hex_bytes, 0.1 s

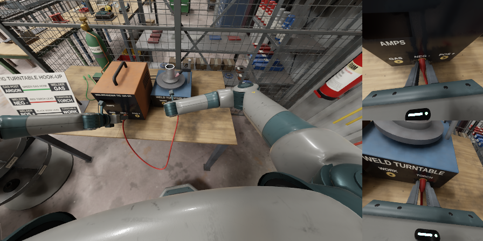R -19 650 576, 11 70 70, 99 -7 -8, 20. L -378 650 474, 13 76 64, 99 -13 -5, 20. Base. Head -9 55. Camera 707, 0 82 57, 100 0 0

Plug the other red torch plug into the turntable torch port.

800800800800800800B307FC7FF804800800800B30800800800800800
